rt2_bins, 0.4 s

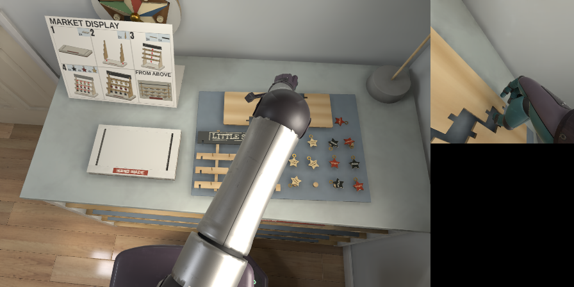R 722 -218 32, 5 -31 -95, 100 5 3, 25, tips 15 19 124, 15 74 125, 6 44 75, -10 40 67, -21 39 60. Base. Camera 122 -53 988, 38 7 -92, 9 -100 -4

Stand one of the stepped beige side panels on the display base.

0 128 128 124 128 128 128 189 128 128 128 128 128 128 128 128 128 128 128 128 128 128 128 128 128 128
